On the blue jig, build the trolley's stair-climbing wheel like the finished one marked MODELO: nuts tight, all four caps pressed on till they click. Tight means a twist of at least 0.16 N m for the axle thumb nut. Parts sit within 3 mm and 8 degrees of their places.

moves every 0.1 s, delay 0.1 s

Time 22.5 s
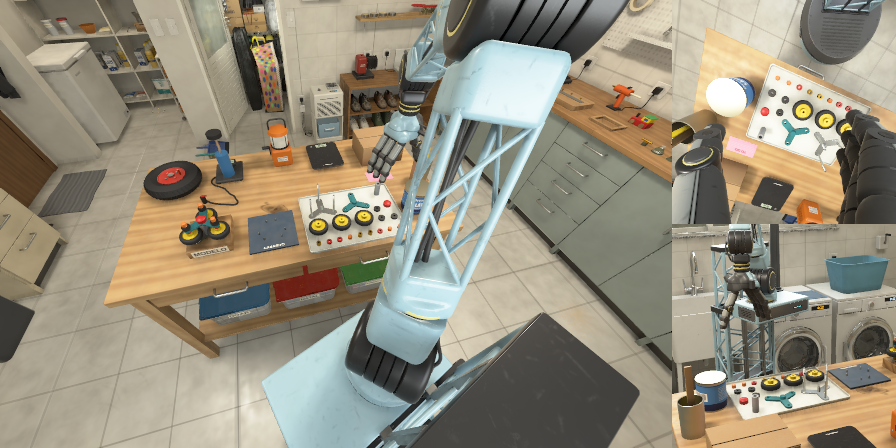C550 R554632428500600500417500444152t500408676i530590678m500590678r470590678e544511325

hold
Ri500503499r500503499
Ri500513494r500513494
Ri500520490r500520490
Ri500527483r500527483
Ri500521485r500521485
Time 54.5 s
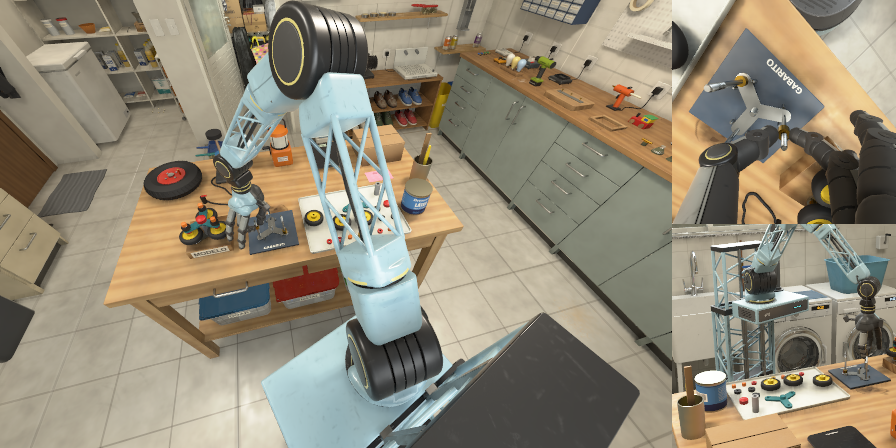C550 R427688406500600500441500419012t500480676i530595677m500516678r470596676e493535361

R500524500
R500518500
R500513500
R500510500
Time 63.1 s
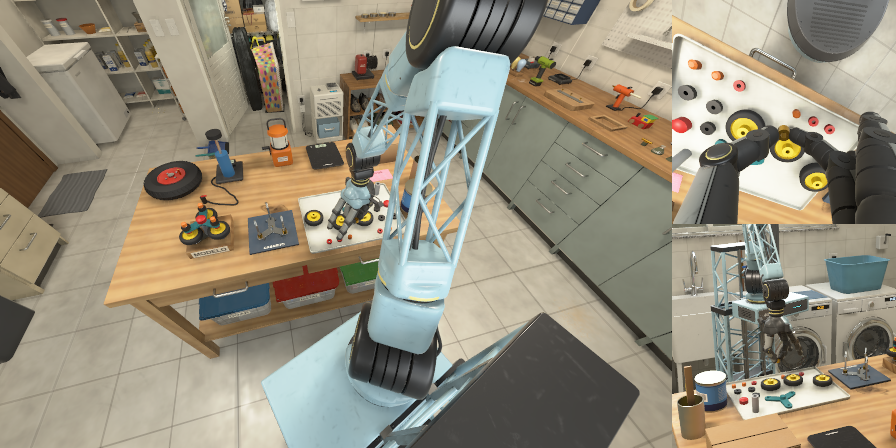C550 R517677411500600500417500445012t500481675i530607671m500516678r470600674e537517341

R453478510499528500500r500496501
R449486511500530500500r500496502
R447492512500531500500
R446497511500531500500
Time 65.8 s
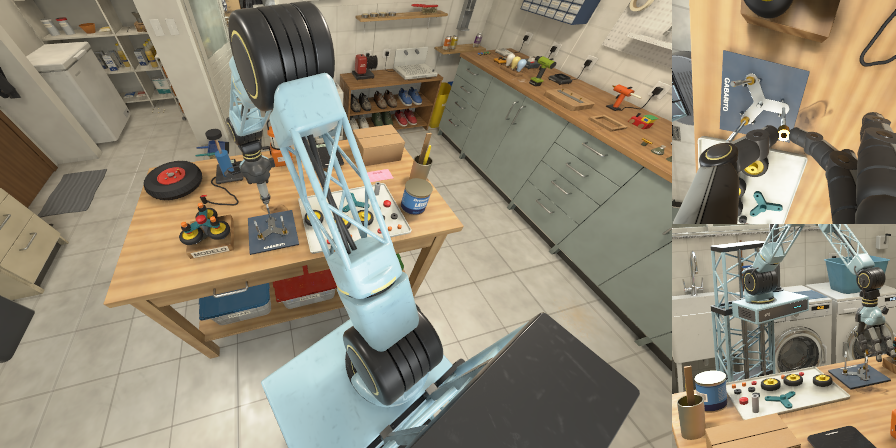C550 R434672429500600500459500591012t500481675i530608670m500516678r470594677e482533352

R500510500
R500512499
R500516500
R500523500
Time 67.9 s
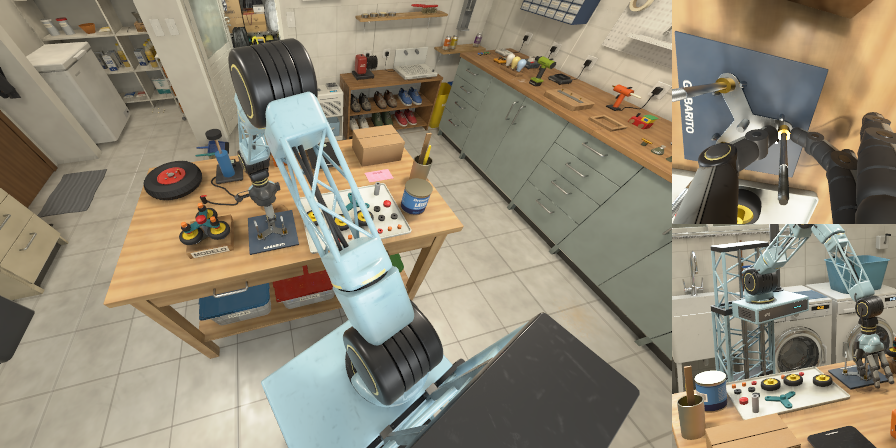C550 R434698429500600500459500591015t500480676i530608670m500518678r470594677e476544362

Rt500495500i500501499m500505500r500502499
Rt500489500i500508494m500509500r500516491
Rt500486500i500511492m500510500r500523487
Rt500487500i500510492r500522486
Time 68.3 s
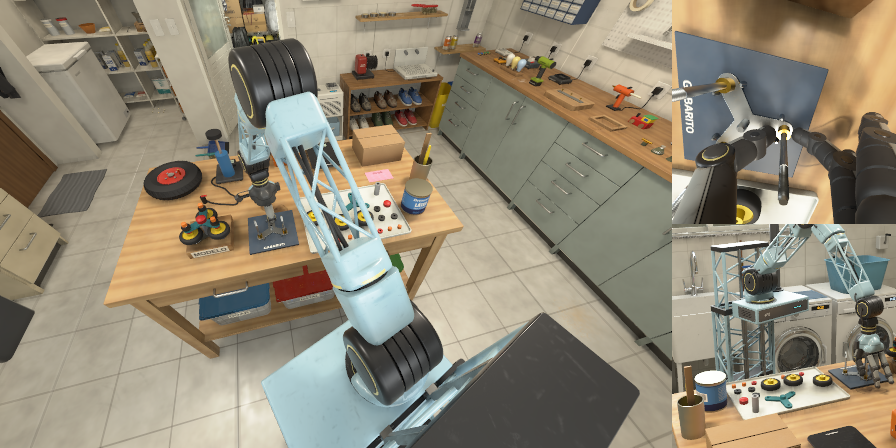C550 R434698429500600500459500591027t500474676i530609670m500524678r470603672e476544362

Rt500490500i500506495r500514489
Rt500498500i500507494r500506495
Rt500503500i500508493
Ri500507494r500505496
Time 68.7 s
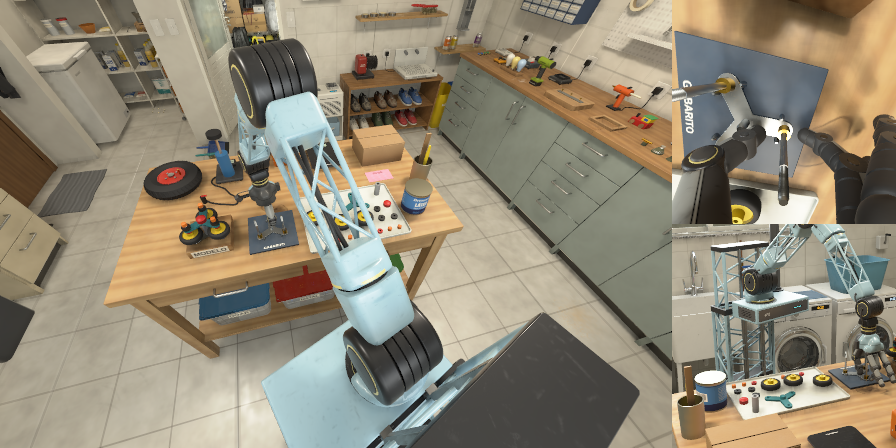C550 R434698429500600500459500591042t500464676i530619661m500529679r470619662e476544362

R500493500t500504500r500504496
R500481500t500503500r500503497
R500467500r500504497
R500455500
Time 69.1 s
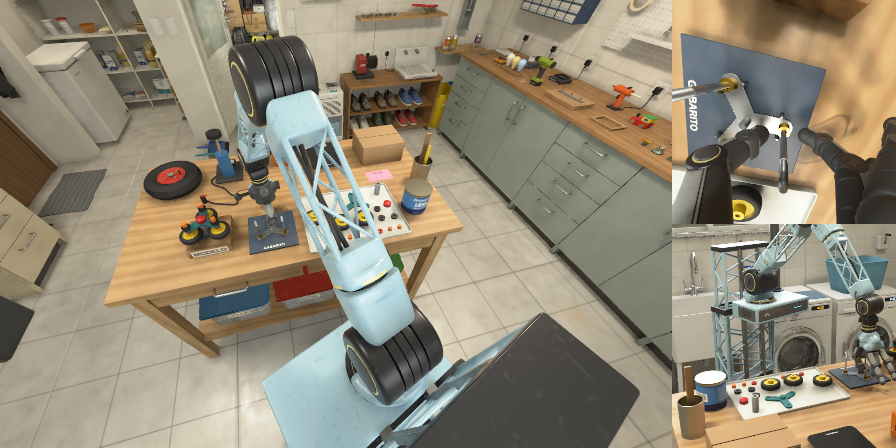C550 R434693429500600500459500591038t500468676i530624657m500529679r470621660e478540358

R504450501r500503497
R510451503
R523463509
R538481515
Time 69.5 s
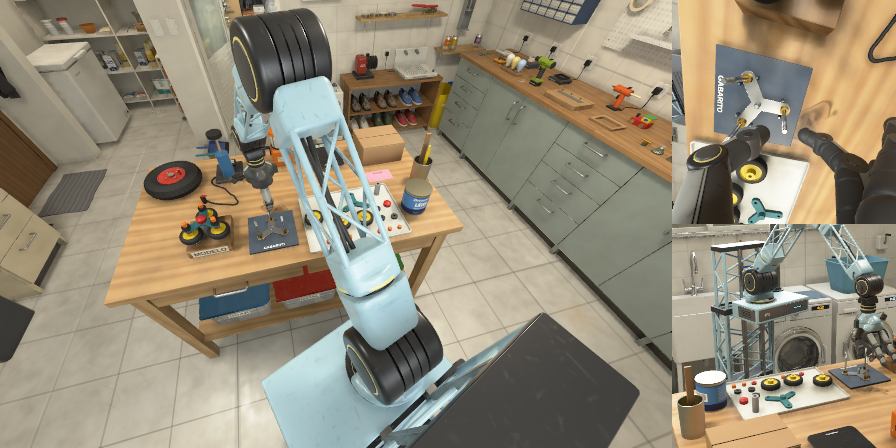C550 R437672430500600501459499591037t500469676i530624657m500529679r470625657e485531351

R550495518
R553501520
R552502519
R552504519
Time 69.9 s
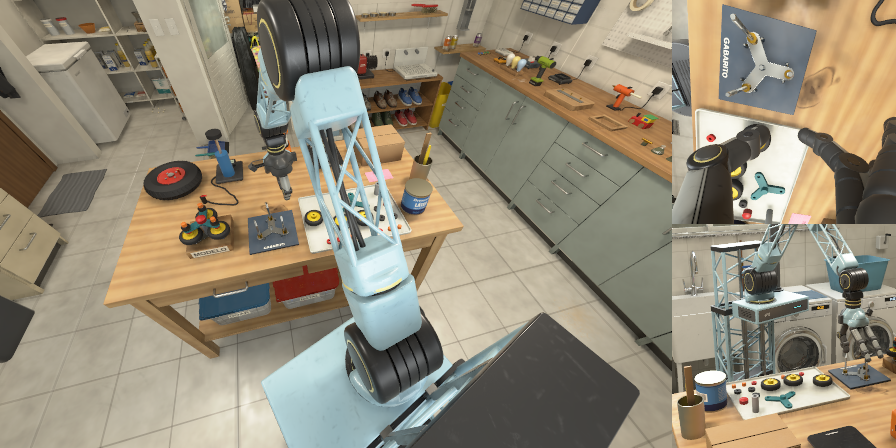C550 R461670439500600500459500591037t500469676i530624657m500529679r470625657e495529354

R552504519
R552504519
R552504519
R552504519
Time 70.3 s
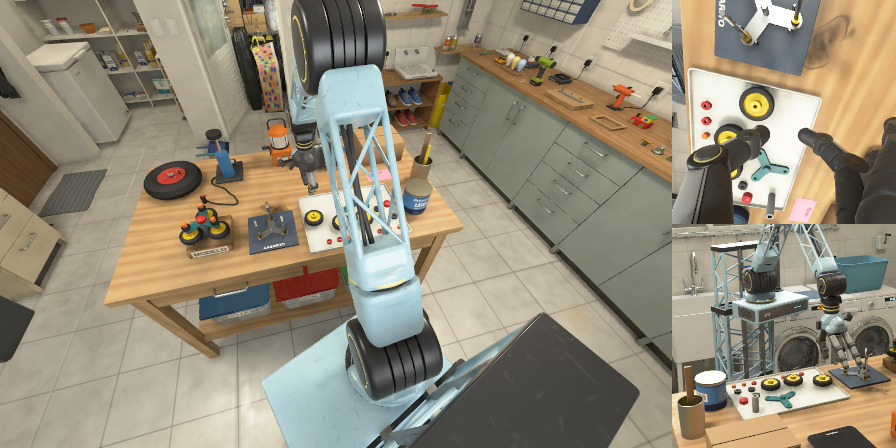C550 R481671446500600500459500591037t500469676i530624657m500529679r470625657e505530359

R552504519
R552504519
R552505519
R552505519
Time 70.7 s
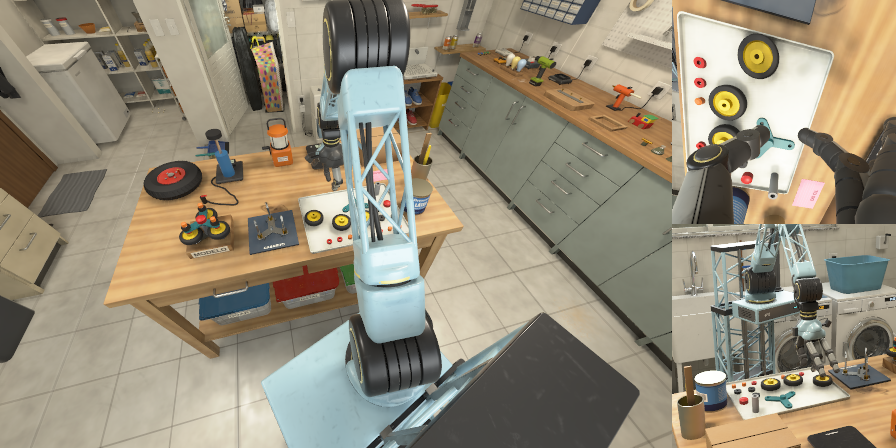C550 R503673454500600500459500591037t500469676i530624657m500529679r470625657e515533364

R551504519
R550504518
R549505518
R548506517
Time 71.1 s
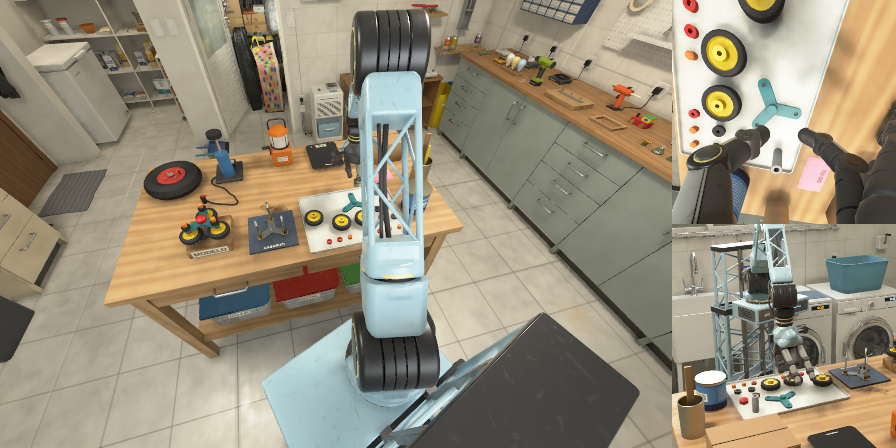C550 R526675462500600500459500591037t500469676i530624657m500529679r470625657e525538370

R546508517
R543509516
R534512512
R522516508
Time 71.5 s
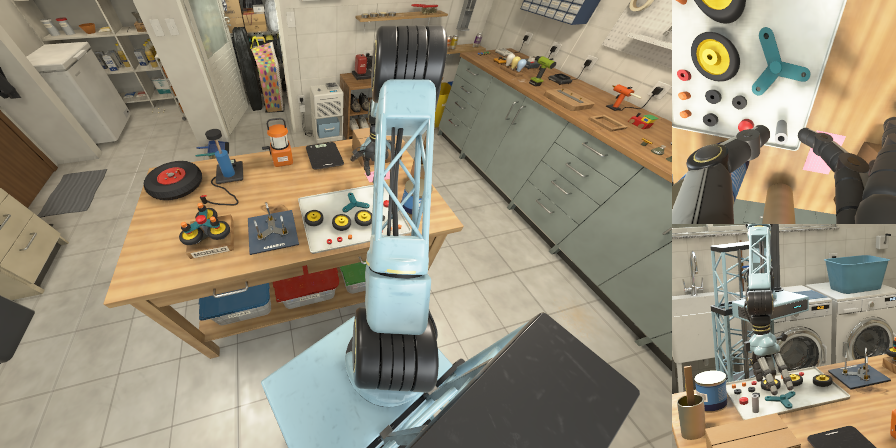C550 R545679469500600500459500591037t500469676i530624657m500529679r470625657e534544376

R511513504
R504507501
hold
hold
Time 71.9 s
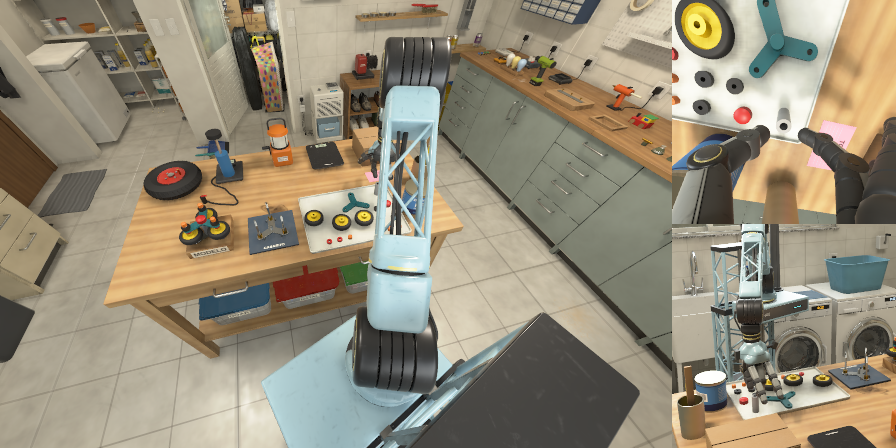C550 R550683471500600500459500591037t500469676i530624657m500529679r470625657e536547378

hold
hold
R500499500
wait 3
R500507500
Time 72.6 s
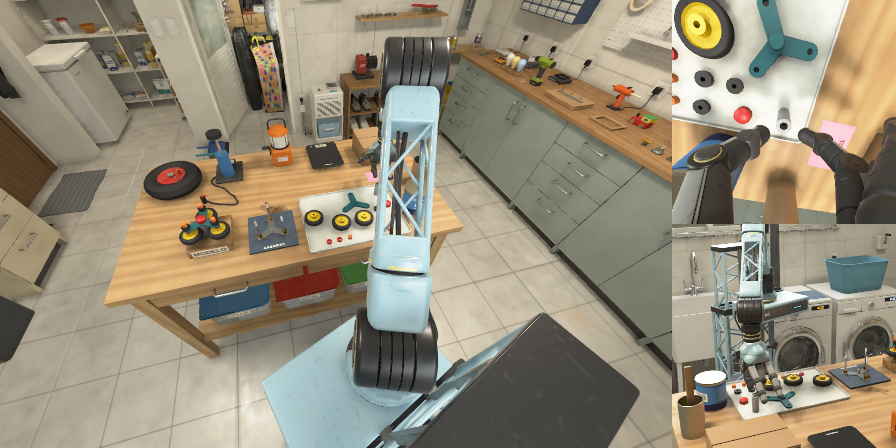C550 R550683471500600500459500591037t500469676i530624657m500529679r470625657e536546378

R500514500
R500517500
R499516499
R499513499
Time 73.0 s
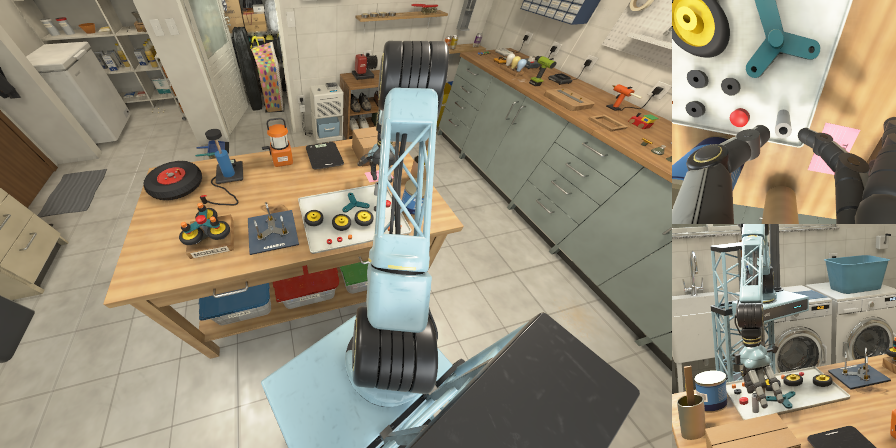C550 R550689471500600500459500591037t500469676i530624657m500529679r470625657e536550380

R500510500
hold
hold
hold
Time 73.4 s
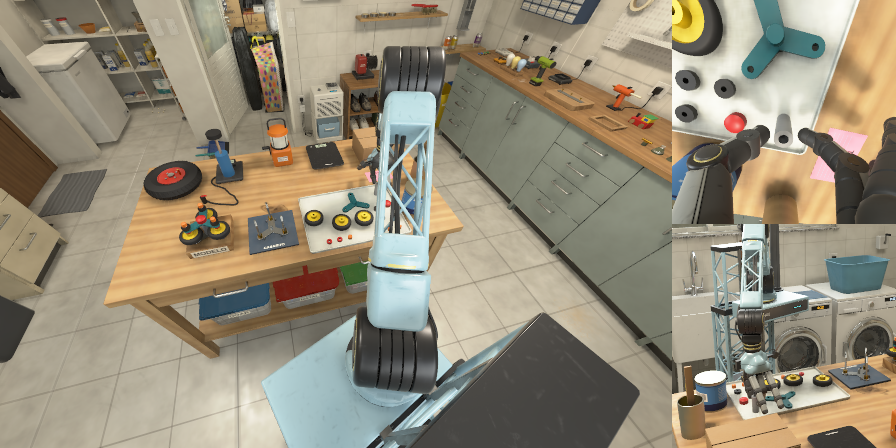C550 R550692471500600500459500591037t500469676i530624657m500529679r470625657e536551381

hold
Rt500501500m500497499
Rt500505500m500494499
hold
Rt500504500m500495500
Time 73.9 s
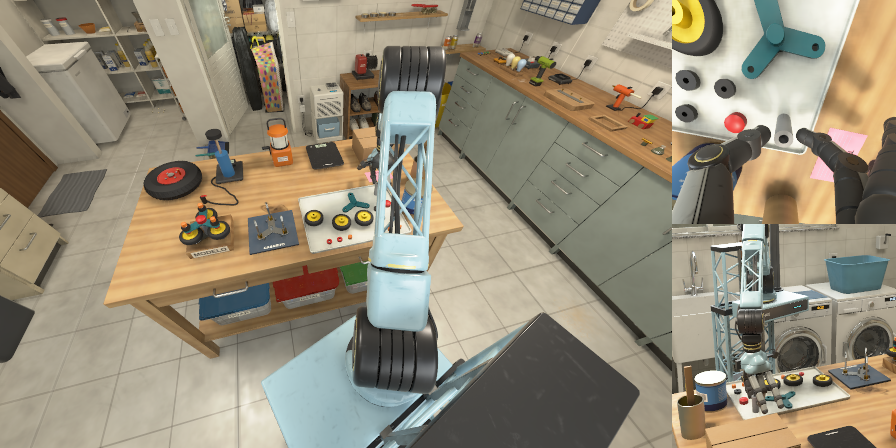C550 R550692471500600500459500591029t500472676i530624657m500525678r470625657e536551381

Rt500504500m500496500
Rt500504500m500496500
Rt500504500m500496500
Rt500504500m500496500
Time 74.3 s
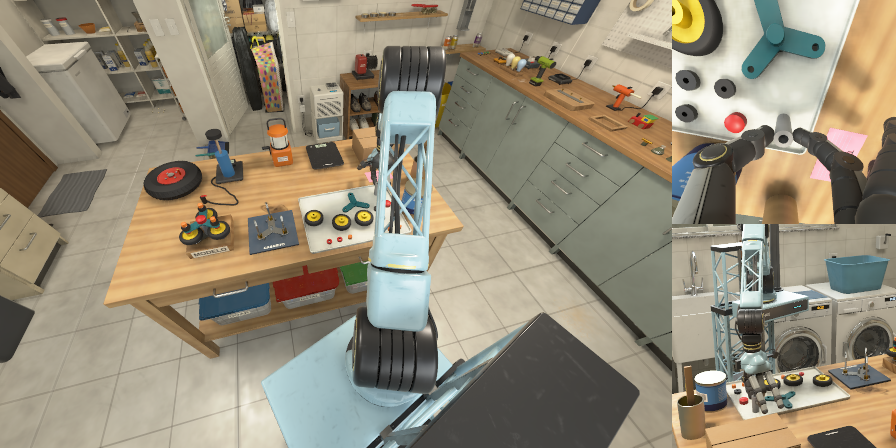C550 R550692471500600500459500591022t500476676i530624657m500521678r470625657e536551381

Rt500503499i500499501m500495498r500499501
Rt500507497i500493506m500488495r500493506
Rt500510496m500483493
R500498500i500492506r500492506
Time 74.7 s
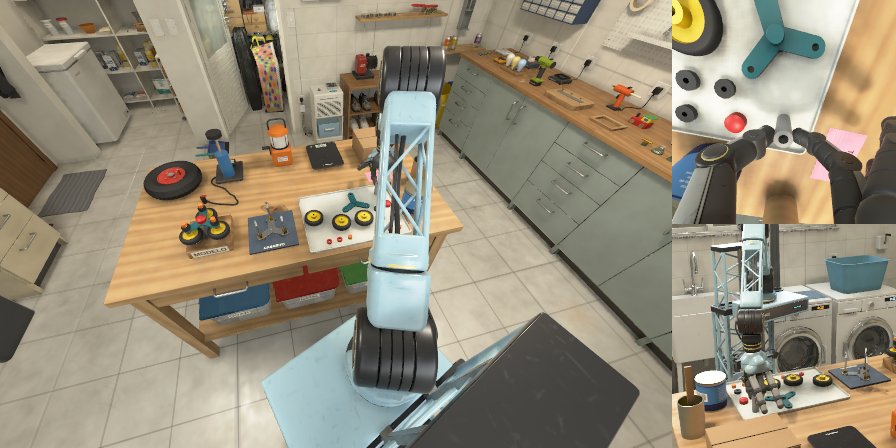C550 R550692471500600500459500591019t500477675i530620661m500519677r470620661e536551381

R500493500t500510496i500492506m500484494r500492506
R500485500i500492506r500492506
R499477499t500510497i500492505r500492505
R495465497i500492505r500492505
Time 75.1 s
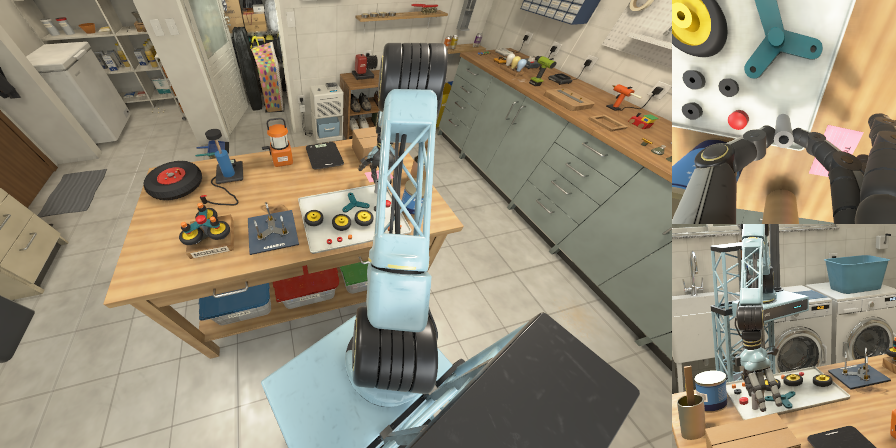C550 R549686471500600500459500591018t500478675i530610668m500519677r470610668e536548379

R489456494500499500500i500492505r500492505
R480454490500498500500i500492505r500492505
R471459486499497500500i500492504r500492505
R463468482499497500500
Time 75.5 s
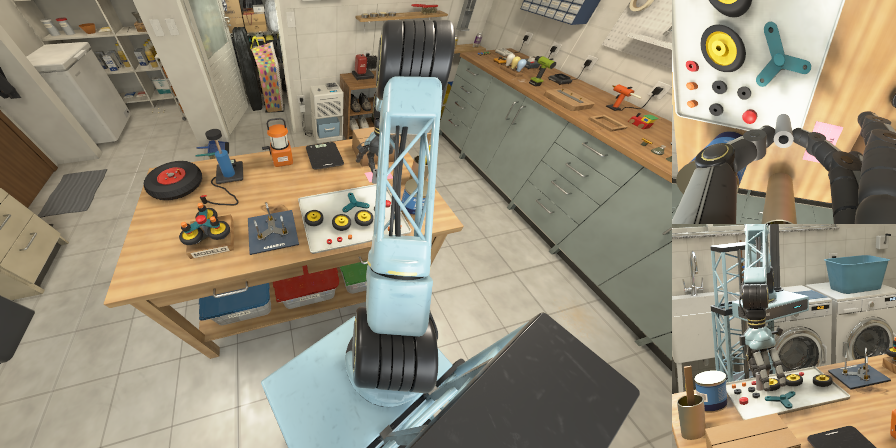C550 R541668467500600500457500590018t500478675i530600674m500519677r470601674e532537369

R457477478500496500500
R453485477500496500500i500496501r500499500
R452491477499496500500
R451497476499496500500
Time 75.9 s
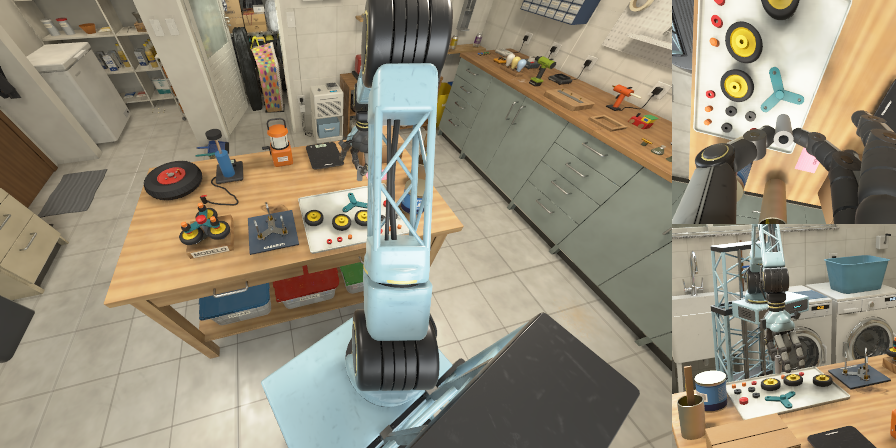C550 R522660457500600501451500587018t500478675i530595676m500519677r470597676e523528359

R451500475499495500500r500498500
R451500475500495500500
R451500476500496500500
R451500476499496500500
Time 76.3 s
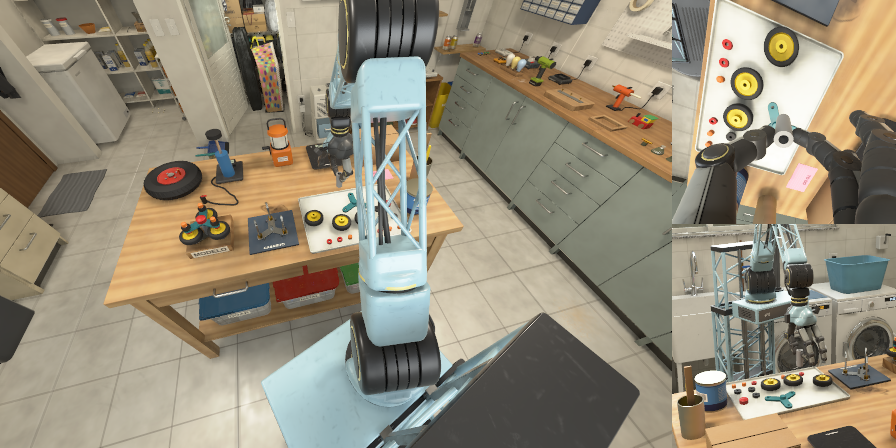C550 R500661446500600501446500584018t500478675i530594676m500519677r470595676e515524353

R451500476499496500500
R451501476500495501500
R451500475500495501500
R452500475500496500500
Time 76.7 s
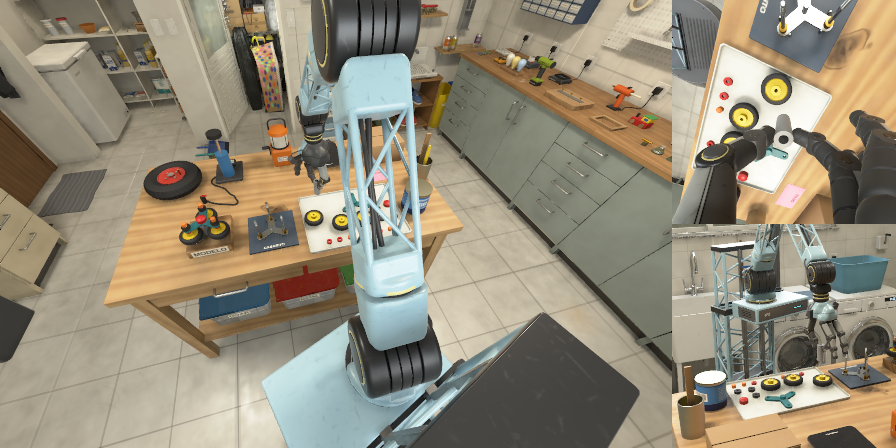C550 R479661436500600500440500580018t500478675i530594676m500519677r470595676e507522348

R451500476500496500500
R452500476499496501500
R454500477499496501500
R456501478500496500500
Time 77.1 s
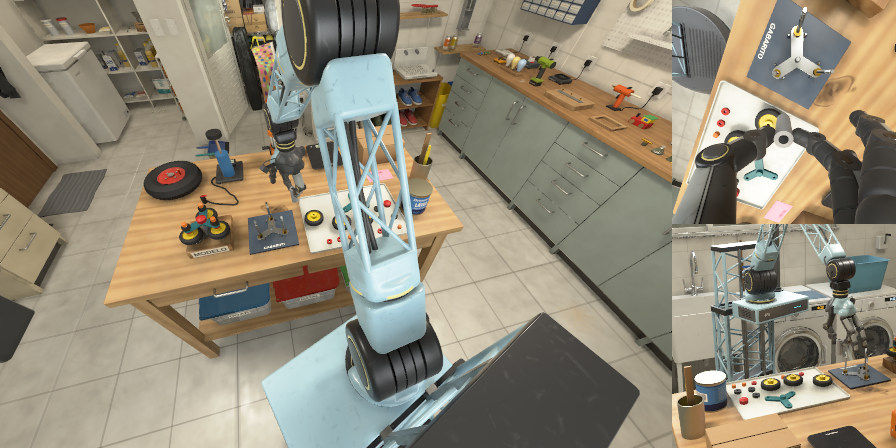C550 R458661426500600500435500576018t500478675i530594676m500519677r470595676e500521344

R456501478500496500500
R458500479500496501500
R464503482500496501500
R477515489
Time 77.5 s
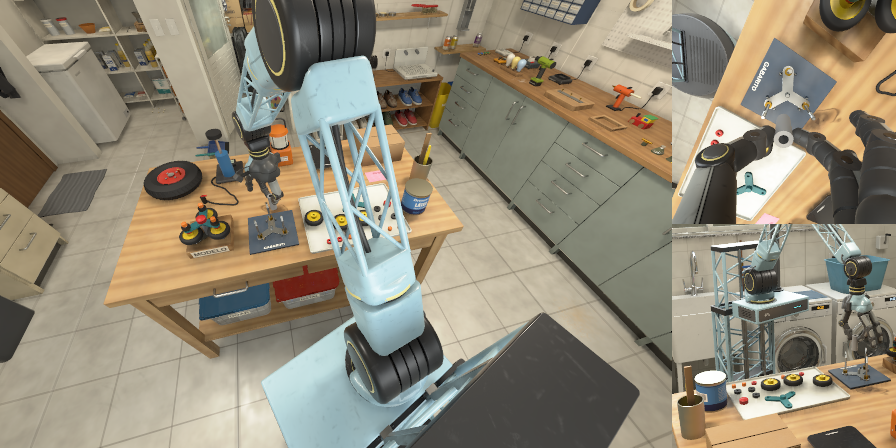C550 R440662417500600500431500572018t500478675i530594676m500519677r470595676e493522342

R490527495
R498534499
R501534500
R500530500
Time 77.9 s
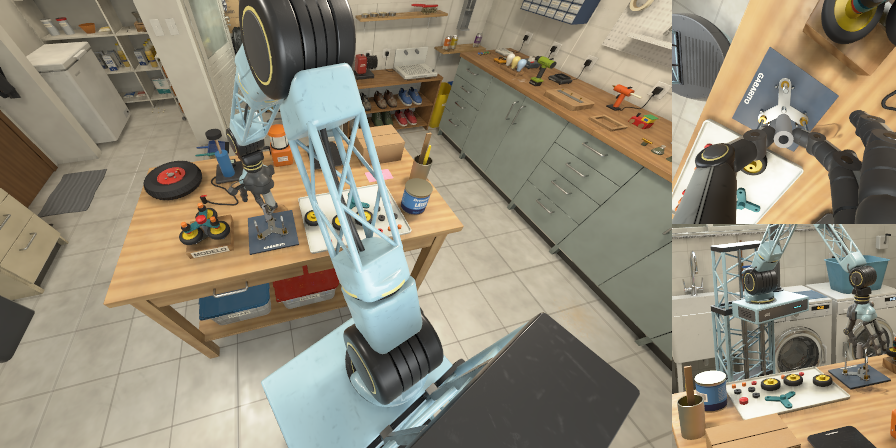C550 R437675416500600500430500572018t500478675i530594676m500519677r470595676e488527347

R500524500
R501513500
hold
hold
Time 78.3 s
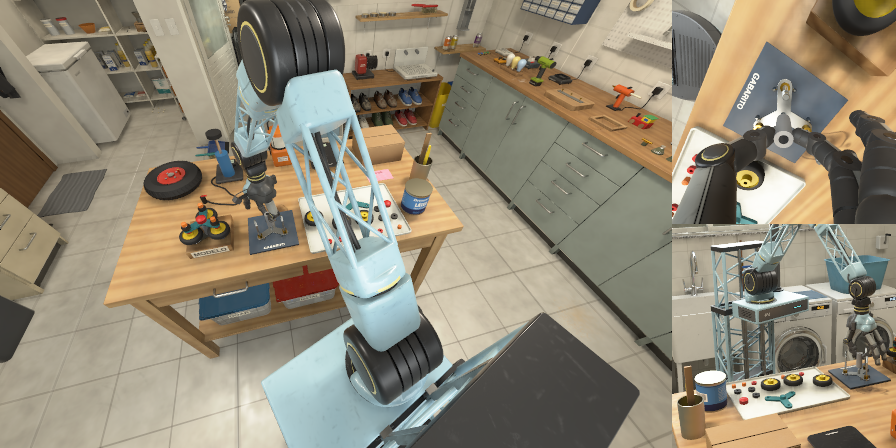C550 R437682416500600500430500572018t500478675i530594676m500519677r470595676e486530350

R500500500
hold
hold
hold
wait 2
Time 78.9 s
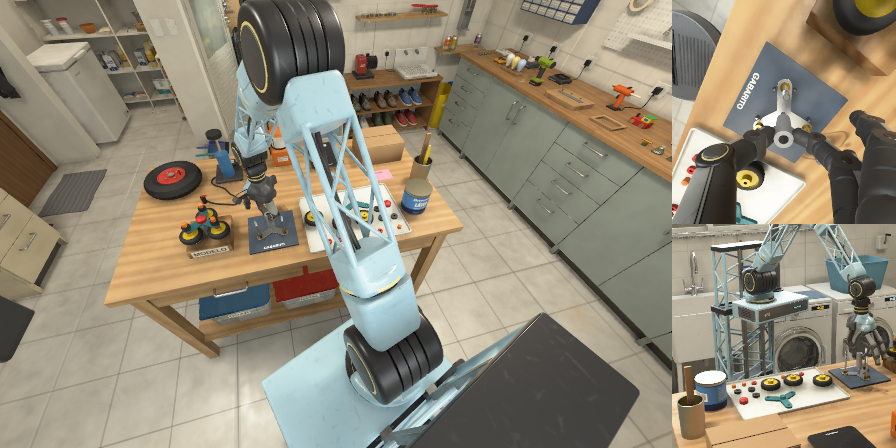C550 R437682416499600500430500572018t500478675i530594676m500519677r470595676e486530350

R500505500
R500510500
R500512500
R500511500
